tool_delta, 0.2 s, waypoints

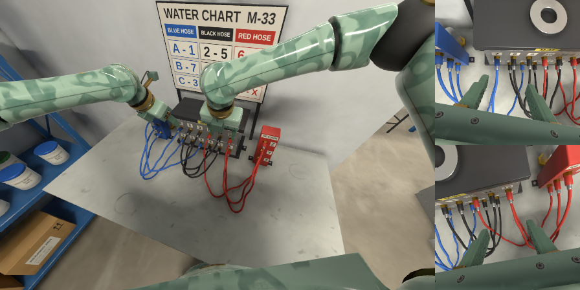R 18 342 360, 7 96 27, 95 1 -32, 64. L -181 342 431, 26 87 42, 85 0 -53, 64. Base. Camera 580, 0 75 67, 100 0 0

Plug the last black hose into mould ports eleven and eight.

R497503498500498500500 L496497497493492511500 B500500500
